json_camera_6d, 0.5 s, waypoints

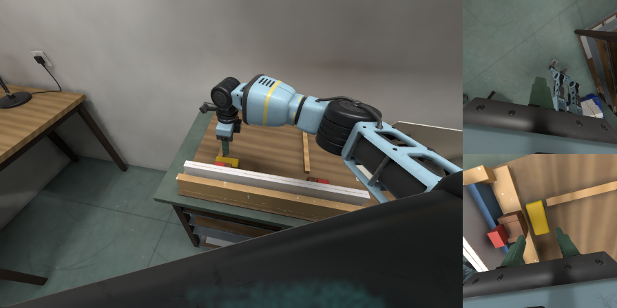R -13 -34 680, 0 66 75, 22 -73 65, 58. L -531 183 287, 6 73 68, 85 -40 35, 0. Base. Head -14 49. Camera 1428, 0 -66 -75
{"right": {"position": [-0.013, -0.034, 0.680], "rotation": [-0.976, -0.161, 0.144, 0.216, -0.730, 0.649], "gripper": 0.058}, "left": {"position": [-0.531, 0.183, 0.287], "rotation": [-0.524, -0.559, 0.642, 0.849, -0.399, 0.346], "gripper": 0.000}, "base": [0.000, 0.000, 0.000], "head": [-0.250, 0.851]}

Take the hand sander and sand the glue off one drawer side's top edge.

{"right": {"position": [-0.020, -0.031, 0.686], "rotation": [-0.984, -0.135, 0.116, 0.178, -0.743, 0.645], "gripper": 0.058}, "left": {"position": [-0.530, 0.183, 0.287], "rotation": [-0.524, -0.559, 0.642, 0.849, -0.400, 0.345], "gripper": 0.000}, "base": [0.000, 0.000, 0.000], "head": [-0.250, 0.851]}
